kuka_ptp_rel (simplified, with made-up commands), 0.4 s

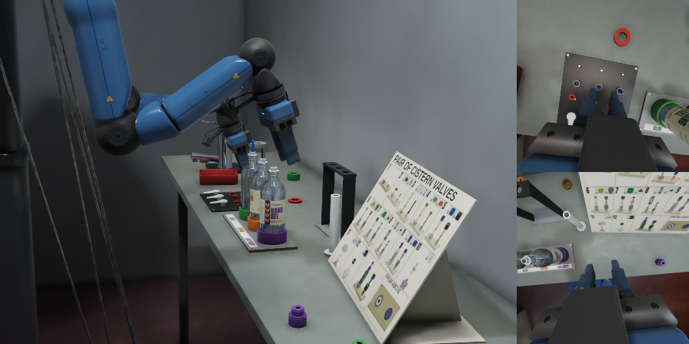R joints 7 2 123 4 -106 -9, 486 -249 1091, 34 2 -94, 7 -100 0, 32. L joints 20 9 83 7 -74 -21, 545 356 922, 34 0 -94, 0 -100 0, 26. Torso joints 845. Base. Camera 49 -1604 1383, 26 94 -23, 97 -26 2

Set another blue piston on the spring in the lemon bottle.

R: PTP_REL {A1 -0.09, A2 0.04, A3 -0.06, A4 -0.06, A5 0.00, A6 0.06}
L: PTP_REL {A1 0.50, A2 1.86, A3 -5.17, A4 0.31, A5 3.20, A6 -0.93}
